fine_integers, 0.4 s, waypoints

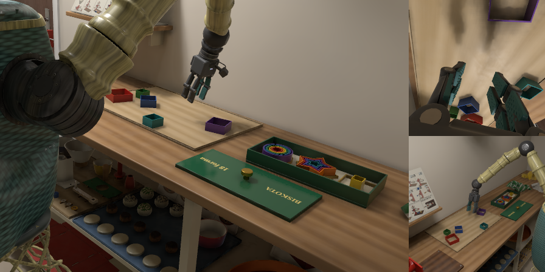R 756 -161 102, 5 30 -95, -98 18 0, 53. Base. Camera -545 -835 533, 84 40 -37, 46 -88 9
75638,-16087,10185,-18565,22208,2863,5269,0,0,0

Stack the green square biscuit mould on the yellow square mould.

79949,-1828,10045,-18166,21662,3482,5271,20,8,1
